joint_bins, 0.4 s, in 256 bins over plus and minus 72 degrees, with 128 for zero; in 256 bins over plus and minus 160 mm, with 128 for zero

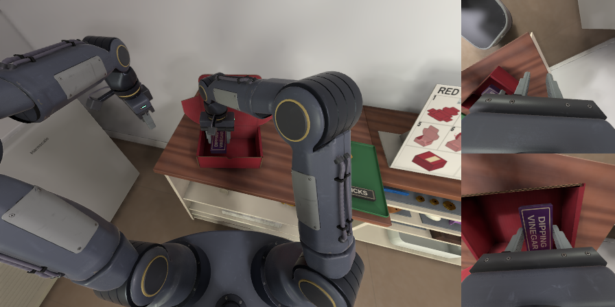R joints -43 48 -15 78 -7 66 36, 478 45 876, 0 0 -100, 1 100 0, 57. L joints -8 14 -6 89 -20 73 -39, 467 269 983, 9 0 -100, 71 70 7, 33. Torso joints 405. Base. Head 0 55. Camera 45 1 1407, 57 0 -82, 0 -100 0

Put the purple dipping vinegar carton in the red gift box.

131 136 128 133 128 115 128 159 128 128 128 128 128 128 128 77 128 128 128 128 128 128
